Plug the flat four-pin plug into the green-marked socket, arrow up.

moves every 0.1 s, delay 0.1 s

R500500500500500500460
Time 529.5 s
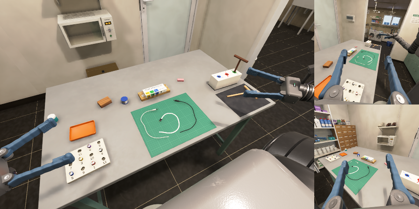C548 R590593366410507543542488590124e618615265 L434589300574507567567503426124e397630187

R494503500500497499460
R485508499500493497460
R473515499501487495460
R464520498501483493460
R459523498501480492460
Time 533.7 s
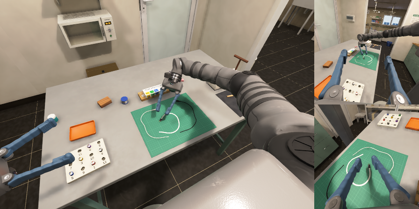C548 R505641363463557426411500545034e576579347 L435589300574507567567503426124e397630187

Re496476507
Re495476507
Re493476507
Re492476507
Re490477506
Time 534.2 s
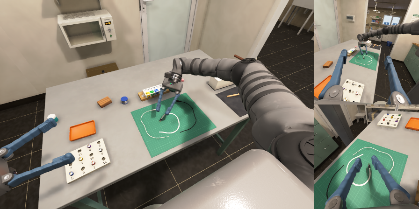C548 R505641363463557426411500545034e574569350 L434589300574507567567503426124e397630187

hold
hold
hold
hold
R498510498501500500484
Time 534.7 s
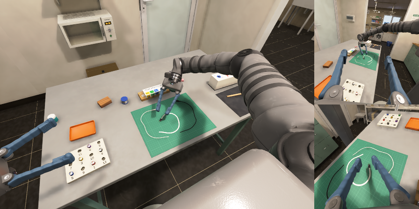C548 R505641363463557427411500545034e572565351 L434589300574507567567503426124e397630187

R496519497
R495526496
R495525497
R497521497
R498516499
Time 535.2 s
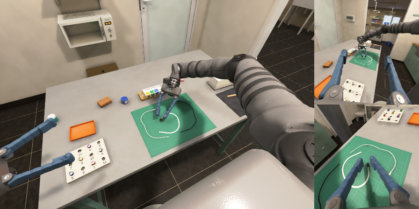C548 R504650362463557427411500545018e569570351 L435589300574507567567503426124e397630187

R500513499
R500511500
hold
R500504500
hold
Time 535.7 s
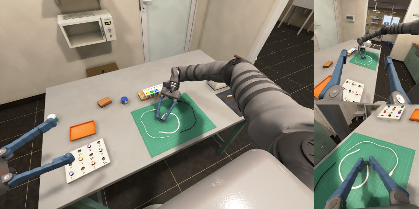C548 R504654362463557427411500545018e568573351 L434589300574507567567503426124e397630187

R500503500500500500500
hold
hold
hold
R500504500500500500491
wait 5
